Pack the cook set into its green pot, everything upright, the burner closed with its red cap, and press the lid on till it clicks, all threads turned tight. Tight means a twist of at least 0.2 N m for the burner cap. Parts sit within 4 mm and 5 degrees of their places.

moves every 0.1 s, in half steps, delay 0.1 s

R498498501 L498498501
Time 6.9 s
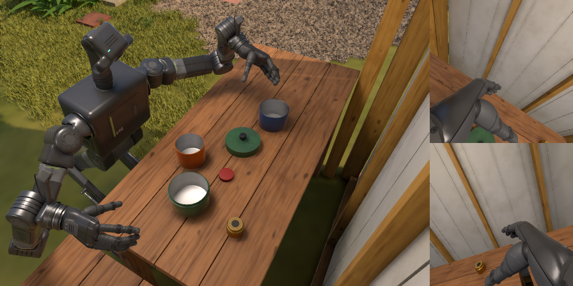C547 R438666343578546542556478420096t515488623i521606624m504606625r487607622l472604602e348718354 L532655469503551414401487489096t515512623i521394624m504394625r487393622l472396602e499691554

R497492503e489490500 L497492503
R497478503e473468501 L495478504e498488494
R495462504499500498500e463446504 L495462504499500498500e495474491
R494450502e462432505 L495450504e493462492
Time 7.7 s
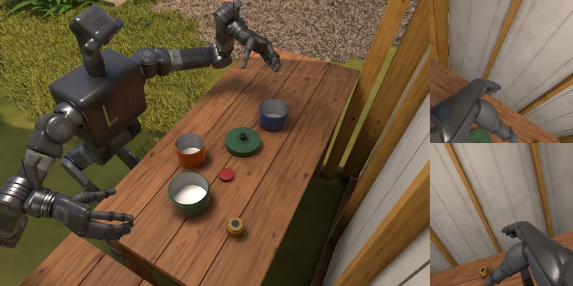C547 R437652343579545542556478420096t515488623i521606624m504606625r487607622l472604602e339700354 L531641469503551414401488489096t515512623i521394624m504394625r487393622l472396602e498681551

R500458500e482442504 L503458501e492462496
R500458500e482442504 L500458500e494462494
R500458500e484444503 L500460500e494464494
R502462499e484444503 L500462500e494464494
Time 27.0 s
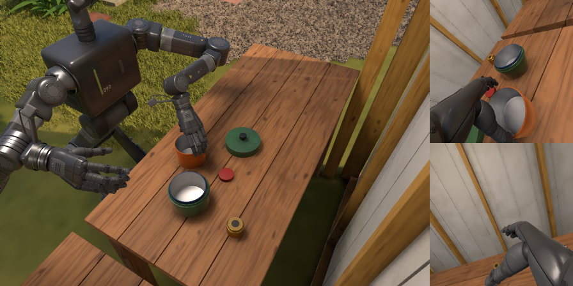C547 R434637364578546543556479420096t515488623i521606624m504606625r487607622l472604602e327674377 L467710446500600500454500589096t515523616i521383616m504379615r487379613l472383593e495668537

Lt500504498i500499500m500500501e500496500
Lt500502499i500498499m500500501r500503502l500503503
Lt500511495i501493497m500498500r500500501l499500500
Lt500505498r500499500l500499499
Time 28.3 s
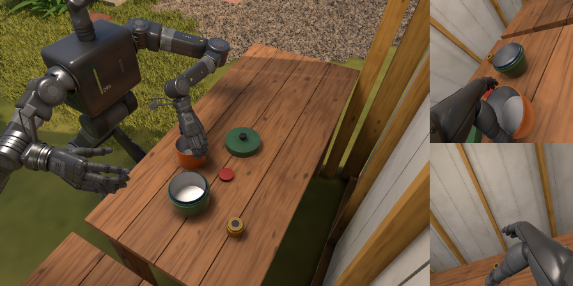C547 R434637364578546543556479420096t515488623i521606624m504606625r487607622l472604602e327674377 L467712445500600499454501589096t518525618i521383618m504384620r487379614l472385594e494669537

Lt499477506i500517505m500516503
Lt497479504i500516503m500514502
Lt496482503i499517503m500515502
L499500504t500484504m500515501
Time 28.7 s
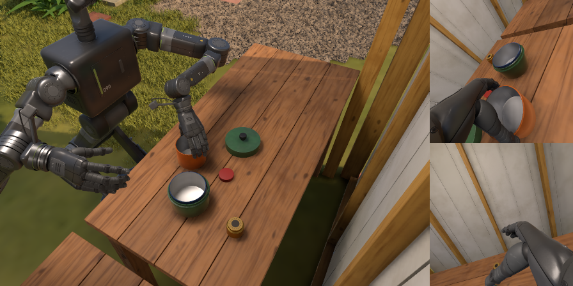C547 R434637364578546543556478420096t515488623i521606624m504606625r487607622l472604602e327674377 L467712445500600500454500589096t517517620i522395622m504394623r487379614l472384594e494669537

L499500504t506483505
Lt508481505i500513502m500512501
Lt505480505i500512502
hold
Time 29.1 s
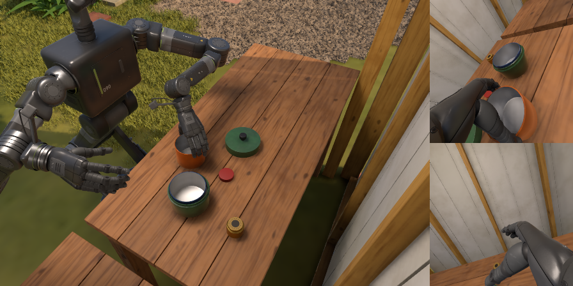C547 R434637364578546543556478420096t515488623i521606624m504606625r487607622l472604602e327674377 L467712445500600499454500589096t523520619i522397622m503398623r487379614l472384594e494669537

hold
L500492500
L502484499
L502466495
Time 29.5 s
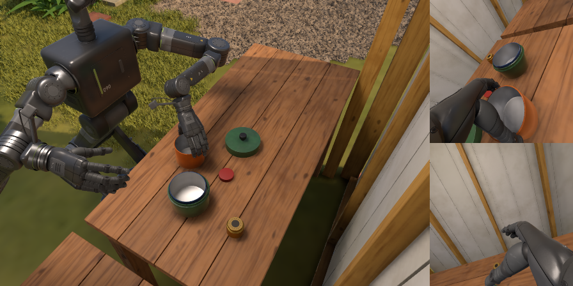C547 R434637364578546543556479420096t515488623i521606624m504606625r487607622l472604602e327674377 L467711445499600500454500589096t524518619i522397622m503397623r487379614l472384594e494668537

L500448489
L500430481
L499418473
L502412463498500501500e500448458
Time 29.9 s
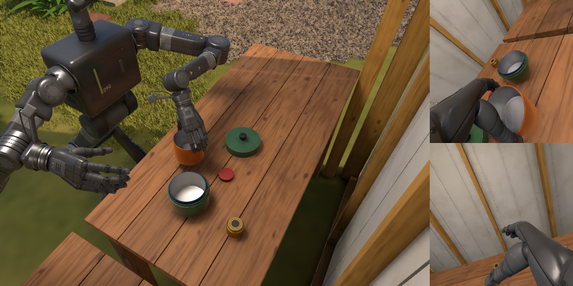C547 R434637364578546543556479420096t515488623i521606624m504606625r487607622l472604602e327674377 L468700441499600500454500589096t524518619i522397622m503397623r487379614l472384594e495664534

L501418455e495448451
L503432442
L503452429
L503474416
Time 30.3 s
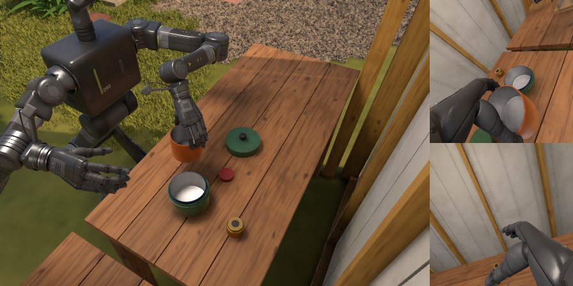C547 R434637364578546543556479420096t515488623i521606624m504606625r487607622l472604602e327674377 L468685430499600499454500589096t524518619i522397622m503397623r487379614l472384593e494654524

L503490410497500499500
L502500404
L503504406
L503504416
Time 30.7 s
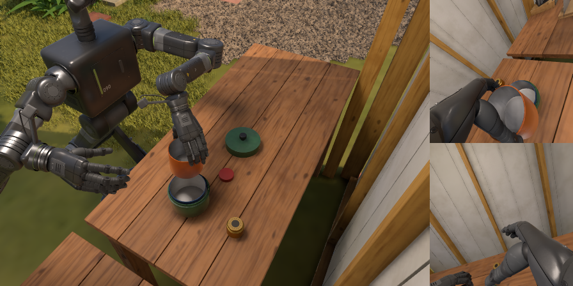C547 R434637364578546543556479420096t515488623i521606624m504606625r487607622l472604602e327674377 L469684410499600499454500589096t524518619i522397622m503397623r487379614l472384593e488652507

L503502431e464494445
L502500451e474484462
L502500470e483482476
L502498489
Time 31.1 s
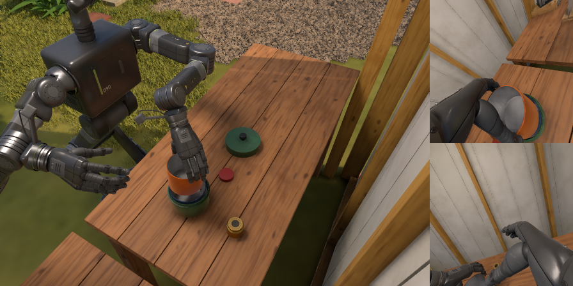C547 R434637364578546543556479420096t515488623i521606624m504606625r487607622l472604602e327674377 L469685397499600499454501589096t524518619i522397622m503397623r487379614l472384593e481650495

hold
L499496504498500501500
hold
L499500503
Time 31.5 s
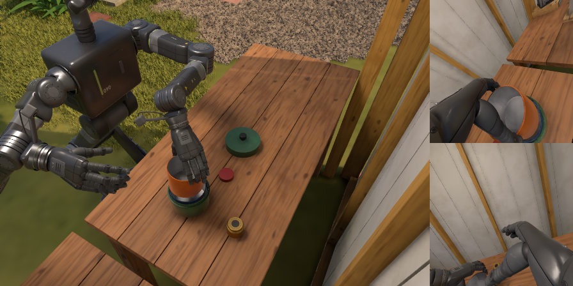C547 R434637364578546543556479420096t515488623i521606624m504606625r487607622l472604602e327674377 L469685396499600498454501589096t524518619i522397622m503397623r487379614l472384593e480649494

L497506503499500496500
L496518506500500494500
L498536505500500494500
L499552504501500496500
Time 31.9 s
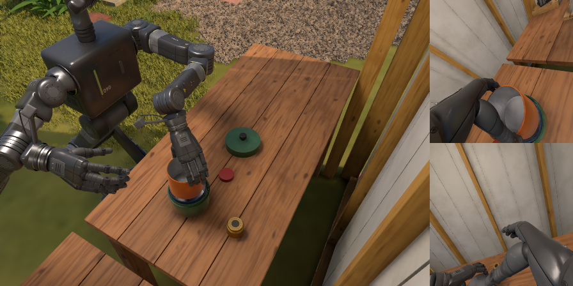C547 R434637364578546543556479420096t515488623i521606624m504606625r487607622l472604602e327674377 L469688396502600498454503589096t524518619i522397622m503397623r487379614l472384593e480650494

L498562505
L499562503
L499558503
L499546503e496520499
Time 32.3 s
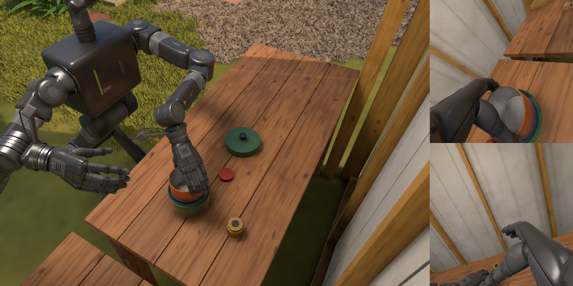C547 R434637364578546543556479420096t515488623i521606624m504606625r487607622l472604602e327674377 L469702396503600498454503589096t524518619i522397622m503397623r487379614l472384593e480657495

L499530504
L501516504
hold
L499498503
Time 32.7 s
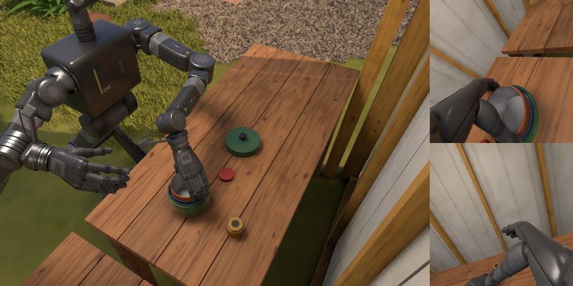C547 R434637364578546543556479420096t515488623i521606624m504606625r487607622l472604602e327674377 L469708396503600498454503589096t524518619i522397622m503397623r487379614l472384593e480661495

hold
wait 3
L497496503
hold
hold
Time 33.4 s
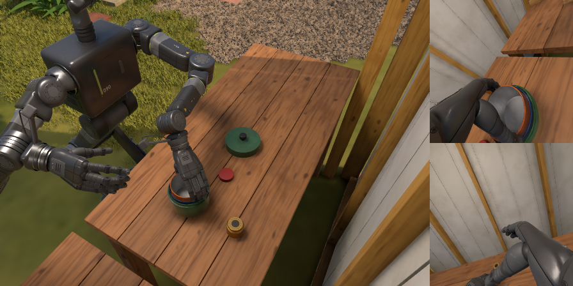C547 R434637364578546543556479420096t515488623i521606624m504606625r487607622l472604602e327674377 L469708396503600498454503589096t524518619i522397622m503397623r487379614l472384593e480661495

hold
hold
Ri501500500r500492501l500499501
Ri502500500m501500500r500462496l502480507
Rm502500500r502437471l505448498
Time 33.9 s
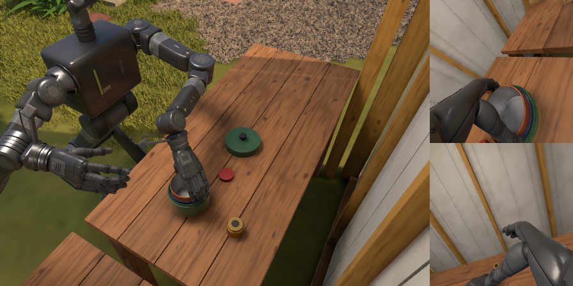C547 R434637364578546543556479420096t515488623i521606624m504606625r487605622l472604602e327674377 L469708396503600498454503589096t524518619i522397622m503397623r487379614l472384593e480661495

Ri502500500m502500500r502446450l507437471
Rr502472451l505457452
Rr501495472l502486460
Rl500500482
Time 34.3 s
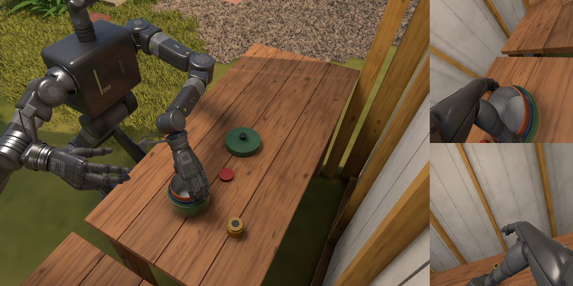C547 R434637364578546543556479420096t515488623i524605624m506606625r489540577l479538579e327674377 L469708396503600498454503589096t524518619i522397622m503397623r487379614l472384593e480661495

Rr500501497l500501496
R503502503t500505501i500492501m500494500r500500498l501500498 Lt499491503i500506502m500506501
R512510504t500511501m500489500 Lt499500500i500500501m500500501l500499500
R523524505501500502500t500508501i500493501m500489500 Lt500501499i500499500m500499500r500499499l500499499
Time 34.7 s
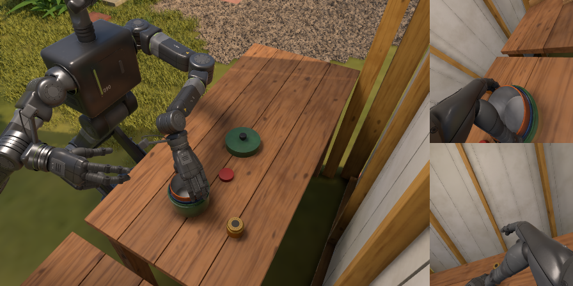C547 R435637364578546543556479420096t515489623i524603625m506605625r490541567l478539561e327674377 L469708396503600498454503589096t524518619i522396622m503397623r487379614l472384593e480661495

R537540504501500504500t500506500i500496500m500495500 L501490504t500502499i500499500m500499500r500498498l500498498
R549558502502500506500t500504501i500498500 L501480504t499502499i500499500m500498500r500497498
R562572502502500506500t500512501i500494500m500495500r500500498l500501498 L505468507497500499500t500503498i500498499m500497499r500496497l500497497
R571580503502500506500t500503500i500499500m500499500r500501500l500501500 L512460515492500496500t497507496i500493499m500489496r500492494l498494493
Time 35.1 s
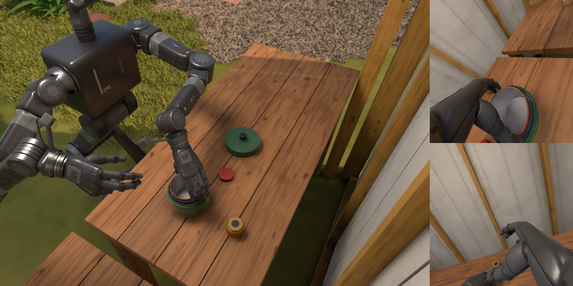C547 R442646364577547543557481420082t515498624i524595626m506595625r490540566l479539560e330677377 L469706396503600498454503589096t524521618i522394622m503395624r487377612l472382592e480660495

R573582504503500508500t500508500i500497500m500496500r500500499l500500499 L523454524488500496500t495512492i500487494m500486493r500493493l498493492
R573584504505500507500t500494499i500502500m500502500r500500501l500500501 L533460535483500495500t495509494m501489495
R573584502504500505500e562548512 L544474548480500492500t494503497m501495497r500499498l499498498
R573584502502500506500e563546516 L553498556482500491500t496497501r500501501l500501501
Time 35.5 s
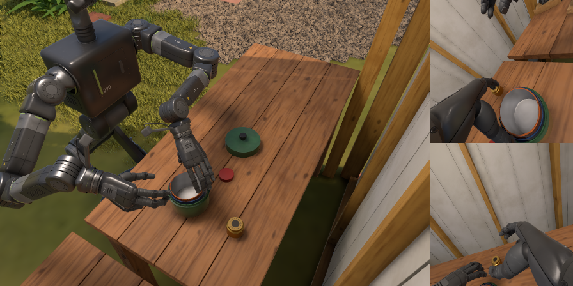C547 R457664364574550545558486420072t515506625i524592626m506592625r490540565l479539559e341684377 L474698400506599490455512588096t520532612i522383618m503381618r487370605l469375584e485658502

R573584502503500508500e564540518 L560522557485500495500t497496502i499500500r500503503l501502503
R573584502503500508500 L562542557492500496500t499495503m500501500r500504504l501503504
R573586502503500508500 L560556555502500499500t499495503r500505504l501503504e517524562
R572584500502500506500 L558564550510500503500i500501500r500505504l501504504e511514545
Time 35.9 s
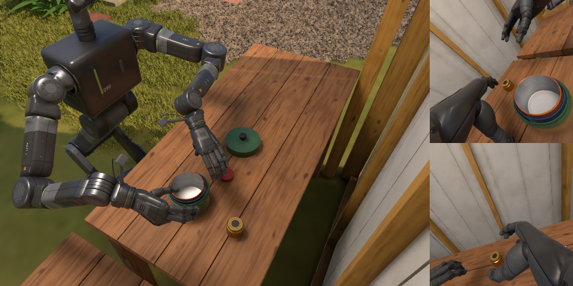C547 R473682364571552547560491420080t515499624i524594626m506594625r490540566l478539560e355693381 L486702411511597480455523587096t516528613i521381616m504381617r487372607l470377586e492663518

R572584500504500505500 L554568545515500507500r500504503l501504504
R572582500505500507500 L547566539519500512500r500504503l501504504
R573582502503500508500 L538558531519500512500r500504503l501503503
R565576503502502506500 L527546522517500511500
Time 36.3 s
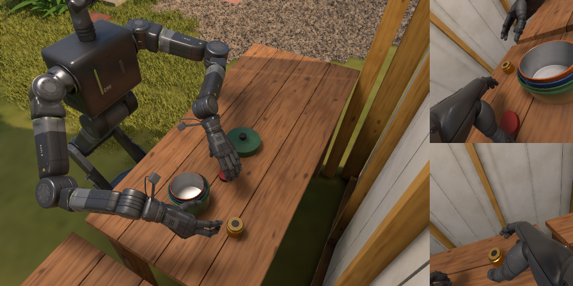C547 R488701364568554549561496421080t515499624i524594626m506594625r490540566l478539560e369698385 L497716420506599490455512588096t515524616i521382616m504381617r487378612l471382591e493666526

R554564502501502504500 L517532517512500509500
R540546501501500504500 L508516510506500504500
R528530501 L502504506503500501500
R516518503
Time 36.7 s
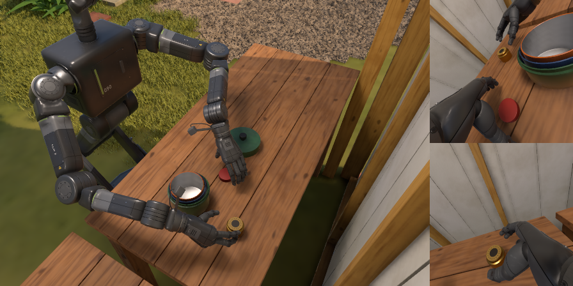C547 R500715364566556550561499421080t515499624i524594626m506594625r490540566l478539560e381698390 L502724424500600499454501589096t515524615i521382616m504381617r488381614l472384593e493667525

R505506502500502500500
hold
hold
hold
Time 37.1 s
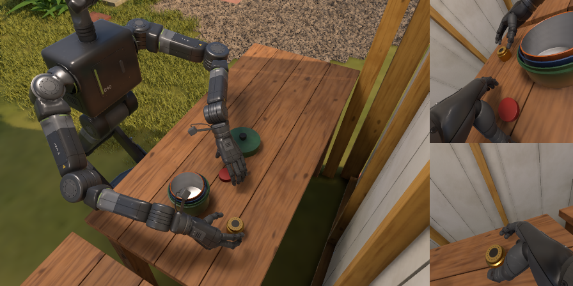C547 R503718364566556550561500420080t515499624i524594626m506594625r490540566l478539560e384698391 L501724424499600499454500589096t515524615i521382616m504381617r488381614l472384593e493667525

hold
hold
R499494503
hold
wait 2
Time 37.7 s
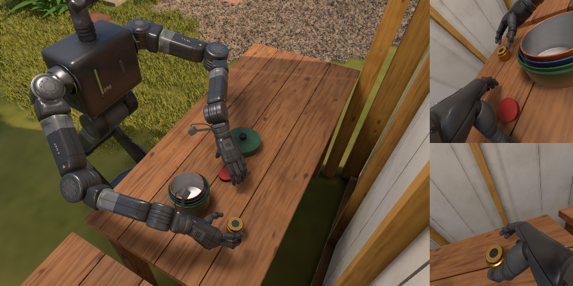C547 R502718364566556550560500420080t515499624i524594626m506594625r490540566l478539560e384698391 L501724424499600499454500589096t515524615i521382616m504381617r488381614l472384593e493667525

Lt500500501i500500501m500501501
Lt502498502i498503503m499512503r500509503l500502502
Lt501494505i496508506m500551494r500543502l501519511
Lt500490506i495511506m501569471r501572478l504558508
Lt501490506i496510505m503557456r502566453l507573480
Lt499493503m502526468r501536456l505553458
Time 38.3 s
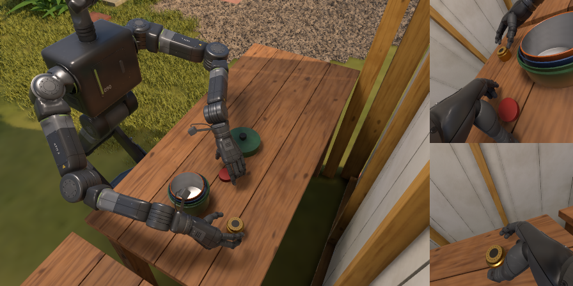C547 R502718364566556550560500420080t515499624i524594626m506594625r490540566l478539560e384698391 L501724424499600499454500589096t516520620i517388621m504430612r488424615l473407605e493667525

Lm501506486l503521459
Lm500502493l501503482
Lr501500498l501500496
R499502504 L501504502t500494502i500510502r501500495l501500497
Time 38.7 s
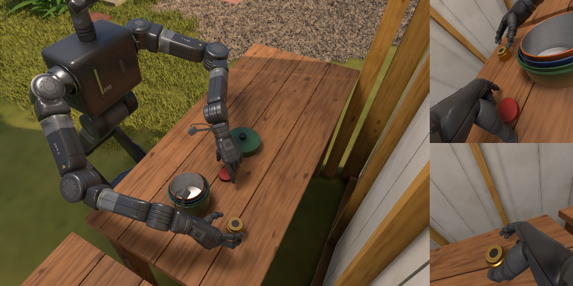C547 R502718364566556550560500420080t515499624i524594626m506594625r490540566l478539560e384698391 L501724424499600499454500589072t515513623i515394624m506456577r489460571l479461562e493667525

R502512506 L501516502502500499500t500489502m500500499
R508526510501500502500 L500524500t500489501i500509501
R513538512 L500526500i500505500
R513540512 L501518502i500504500
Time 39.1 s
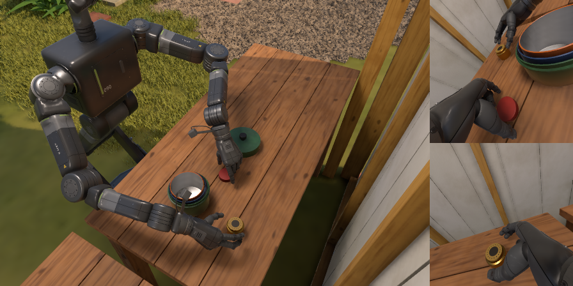C547 R503721364566556550560500420080t515499624i524594626m506594625r490540566l478539560e385699392 L502727424500600500454500589057t515503625i515404626m506457574r490460566l479461560e492669524

R510532511 L501508504i500501500
R505518507 Lt500492501i500508501m500500499r500499499l500500499
Lt500498500i500501500m501500500r500499500l499500500
Lt500494500i500505500m500500499r500500499l500500499
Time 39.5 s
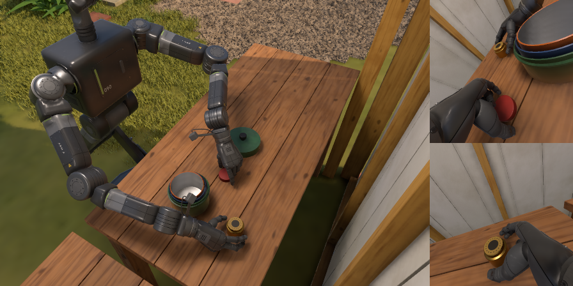C547 R506728366566556550560501420080t515499624i524594626m506594625r490540566l478539560e388700394 L502730424500600500454500589052t515499624i515408626m506456574r490460566l479461559e492670524

Lt500502499i500497499m500500501r499500500l500500501
Lt500502500
Rt500506500i500496500m500495500 Lt500496500i500503500
Lt500489500i500511500
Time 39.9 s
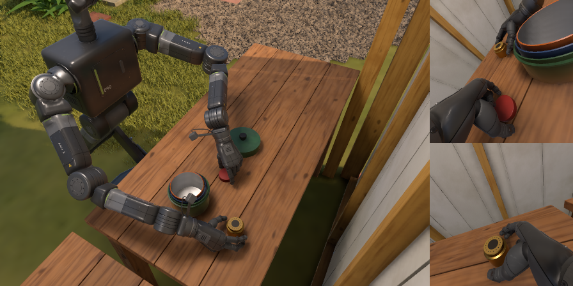C547 R506728366566556550560501420080t515499624i524594626m506594625r490540566l478539560e388700395 L502730424500600500454500589050t515498624i515409625m506457575r490460566l479461560e492670524

Rt500506500i500496500m500495500 Lt500495500i500506500m500500499
Rt500506500i500496500m500495500 Lt501482499i501518499m500500497r500500498l500500498
Rt500506500i500496500m500495500 Lt500498500i500502500m500500499r501500500l501500500
Rt500505500i500496500m500495500 Li500503500
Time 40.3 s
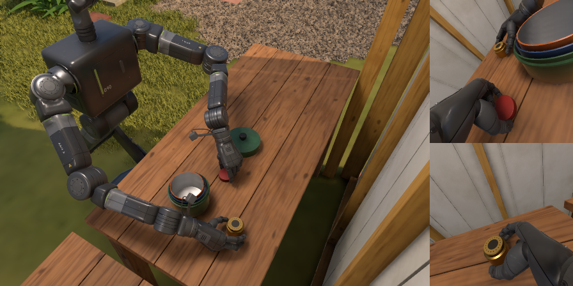C547 R506728366566556550560501420066t515507624i524589626m506588625r490540566l478539560e388700395 L502730424500600500454500589035t515488625i515420625m506456573r490460565l478461559e492670524

Rt500505500i500496500m500495500 Lt500483498i501518498m500500499r500500499l500500499
Rt500504500i500496500m500495500 Lt502468493i503532492m500500497r500500497l500500497
Rt500499500i500496500m500495500 Lt503463491i504535490l501500497
Ri500496500m500495500 Lt503467493i504531492m500500497r500500497l501499497
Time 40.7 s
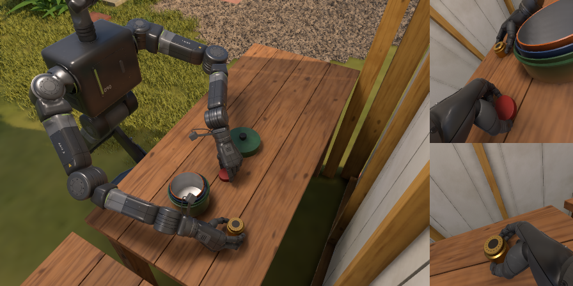C547 R506728366566556550560501420056t515512624i524584626m506582625r490540566l478539560e388700394 L502730424500600500454500589033t515487624i515421625m506456571r490460564l479461557e492670524

Ri500495500m501500500 Lt502474495i503525494m500500497r500500497
Ri500495500 L498498501t501480497i501519497m500500497l500500498
Ri500495500m500502500 Lt501485498i500514498m500500497r500500497l500500498
Rt500510500m500495499 Lt501489499i500511499m500500497l500500498
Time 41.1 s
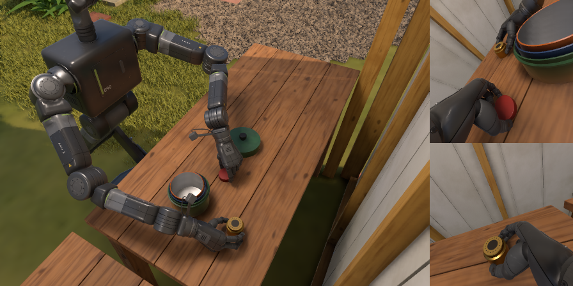C547 R506728366566556550560501420056t515509624i524579626m507581625r490540566l478539560e388700394 L502730424500600500454500589034t515488624i516421626m506456568r490460560l479460555e492670524

Rt501527496i499490498m499486497r500500498l501500498 L499498503t501491499i500508499m500500497r500499497l500499498
Rt503542490i498482496m499480494r500500497 Lt501493499i500507499m500499498
Rt504543488i498478495m499480494l501500497 Lr499498499l500499499
R499494503t504543487i498476495m500479494r500500497 Lt501489499i501511499
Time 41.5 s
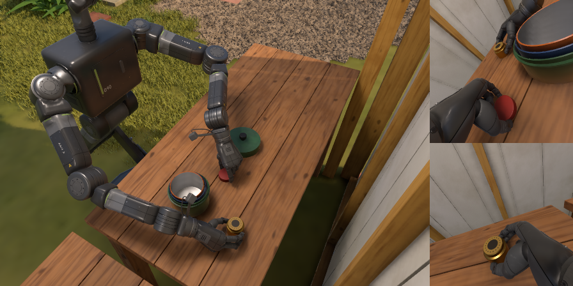C547 R506728366566556550560501420050t515513624i524579625m506577625r490540564l479539558e388700394 L502730424500600500454500589035t515488624i515420625m506456564r490459558l479460552e492670524

R499484503r500500497l501500498 Lt501484498i501514498r499498499l500499499
R499468503500498500500t504543486l500500498e502496499 Lt501483498i502515498m500500499
R499448503m499479493r500500497l500500498 L499496503
R499426503499496498500 L499494503t501485499
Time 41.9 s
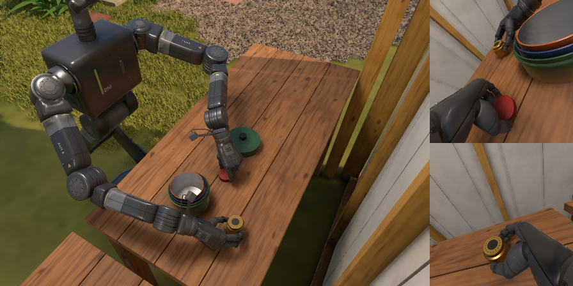C547 R506724366565556551561501421049t515513624i524578626m507577625r490540561l479540555e387700394 L502730424500600500454500589035t515488624i515421625m506455564r490457557l478458551e492670524

R500406500499494498500r500501497l500501498 L498488505500498500500t501486499i501514498r500500499
R500394500500494500500 L498478511500494500500e506484504
R498392505500494500500 L497466522499490498500
R492396513500492500500r500501498l500501498 L494454538499484498500
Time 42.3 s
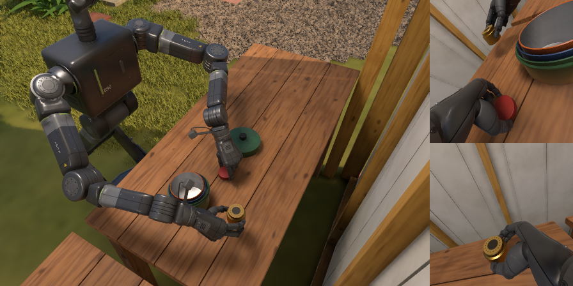C547 R506705366564556553564500423049t515513624i524579626m506577625r490541558l478540553e387694390 L502727425500600500452500588035t515488624i515421625m506455563r490457556l478458551e492669525

R485414529500492500500 L491448558500476500500t501487499i501512499m500499499
R479436548500492500500 L490440575500468500500
R468464566500492500500r499502499l500501499e474514498 L487440585500464500500
R459486584500492500500 L487438591501460502500
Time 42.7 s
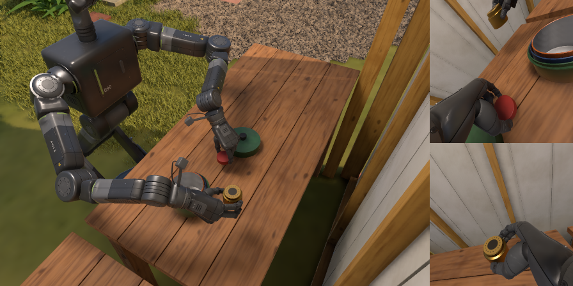C547 R502689373561556556568500427049t515514624i524579626m506577625r490542556l478541551e385689385 L500716438501600500436501577035t515488624i515420625m506455563r490457556l478458551e495664534

R454500592500492500500 L486440594501460502500
R452508599500492500500 L486440594503458501500e505468551
R451510602502492499500 L486438594502458499500e503466550
R449510603502492499500 L486438594502458499500e500468549
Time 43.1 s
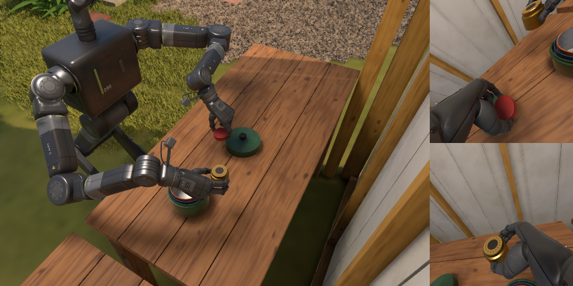C547 R493690393558556559571500430049t515514624i524579626m506577625r490543556l478542551e376696386 L497704457500600499416501555035t515488624i515420625m506455562r490457556l478458551e497659547

R450508600500492500500 L487438596503458501500e498468547
R451510602500492500500 L487440596503458501500
R451510602500492500500 L487440591503458501500
R449510603500492500500e477534525 L487442583503458501500e493458534
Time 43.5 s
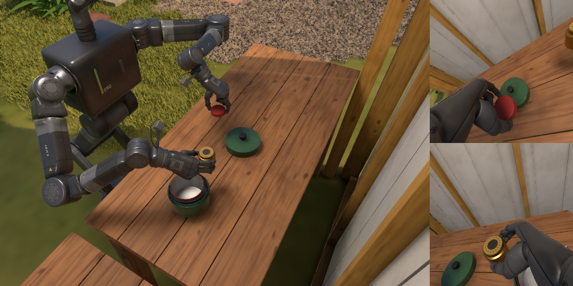C547 R482692414555556562575500434049t515514624i524579626m506577625r490543556l478542551e369702389 L495691477501600499404501527035t515488624i515420625m506455562r490457556l478458551e496652557

R451510602500492500500 L483454565503458501500e495444517
R451512602502490499500 L476470540503458501500e498440488
R455518594502490499500e489518517 L464494506503458501500e504444450
R460528586500492500500e481530536 L454516472503458501500e507450411
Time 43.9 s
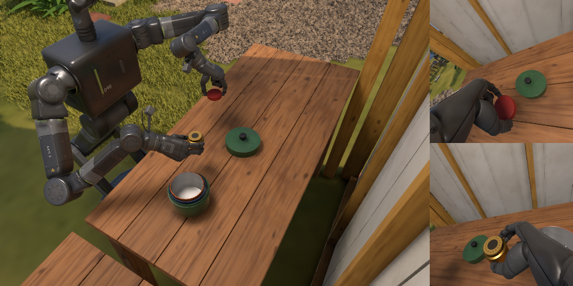C547 R472695436551556565578500438049t515514624i524579626m506577625r490543556l478542551e365710395 L491683488500600500400500497035t515488624i515420625m506455562r490457556l478458551e495642561

R467544569500492500500 L449536446503458501500e503456380
R472564554500492500500 L445546428501458502500e492460361
R480582534500492500500 L445552422500458500500e477458355
R487590517502492499500 L444552420500458500500e463460356
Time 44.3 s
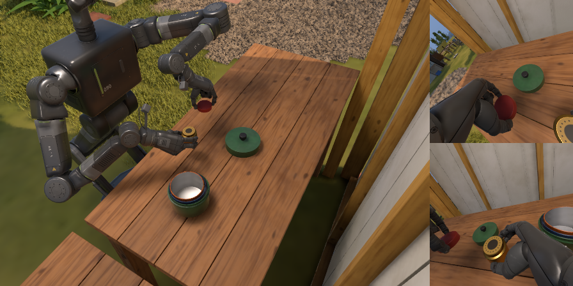C547 R465706450548556568582500442049t515514624i524579626m506577625r490543556l478542551e359716403 L480692476500600500405500468035t515488624i515420625m506455562r490457556l478458551e495633538

R489590506500494500500 L447552421500460500500t499487498i501514498e451464365
R494576502500496500500 L450548422500462500500e449488378
R498558501500496500500 L456546435498466501500e457516403
R501534502 L466540451498472501500
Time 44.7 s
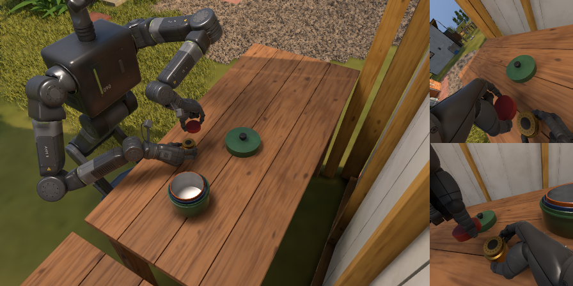C547 R464724451545555570584500446049t515514624i524579626m506577625r490543556l478542551e350718406 L470703460500600501418501442035t514488624i515421625m506455562r490457556l478458551e486627510

R501518502 L475532466498482501500t502487499i502512498
L485522482498490501500
L493512492t502488500i501511499
Lt501487499i500512499
